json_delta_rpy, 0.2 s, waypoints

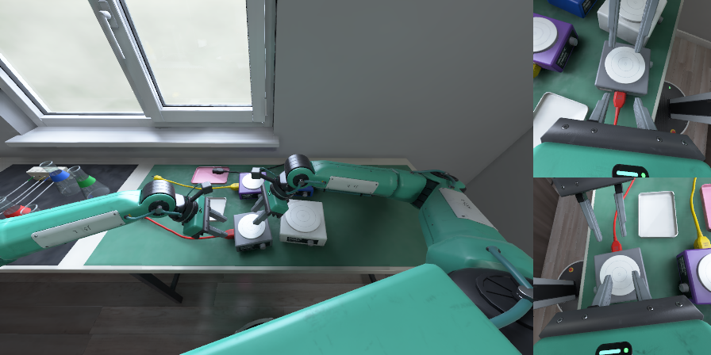R 454 -82 97, 6 57 -82, 100 -10 0, 37. L 454 27 80, -5 -58 -81, -100 9 -1, 44. Base. Camera 133 -24 581, 69 -20 -70, -28 -96 0

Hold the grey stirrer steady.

{"right": {"position": {"x": -6.7, "y": -2.3, "z": -0.5}, "rotation": {"roll": 0.0, "pitch": 0.3, "yaw": 0.4}}, "left": {"position": {"x": 1.1, "y": -0.2, "z": -0.8}}, "base": {"forward": -0.1, "left": 0.1, "turn_left": 0.0}}
